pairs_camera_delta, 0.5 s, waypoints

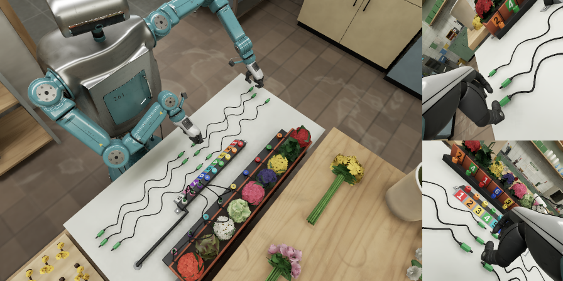R -80 -6 1159, -2 49 87, 74 59 -32, 12, tips 17 28 107, 17 66 108, 6 44 74. L 220 -291 1403, -2 46 89, -79 -56 27, 12, tips 17 -28 107, 17 -66 108, 7 -44 74. Base. Camera 1945, 5 -50 -87

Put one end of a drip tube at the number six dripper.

R: position x=+1 y=+14 z=+58 rotation rx=-2.8 ry=-4.4 rz=+0.8 grip=-1 thumb thumb_x=+0 thumb_y=+0 thumb_z=+0 index index_x=+0 index_y=+0 index_z=+0 middle middle_x=+0 middle_y=+0 middle_z=+0 | L: position x=-1 y=+1 z=+2 rotation rx=-0.5 ry=+0.5 rz=-0.3 thumb thumb_x=+0 thumb_y=+0 thumb_z=+0 index index_x=+0 index_y=+0 index_z=+0 middle middle_x=+0 middle_y=+0 middle_z=+0 | base forward=+0 left=+0 turn_left=+0.0
